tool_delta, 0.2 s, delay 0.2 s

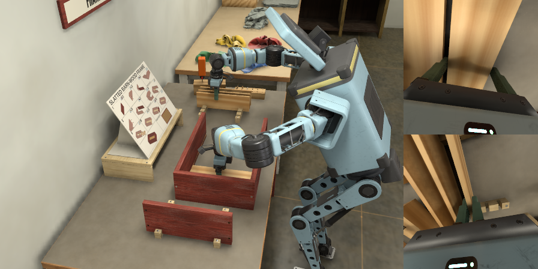R 46 1030 1943, -1 100 1, -24 0 -97, 8. L 47 1096 1353, -1 100 1, 23 -1 97, 97. Base. Camera 1117, -2 55 84, 100 3 0

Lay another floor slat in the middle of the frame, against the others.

R508515452494500500492 L499508462498500499513 B500500500
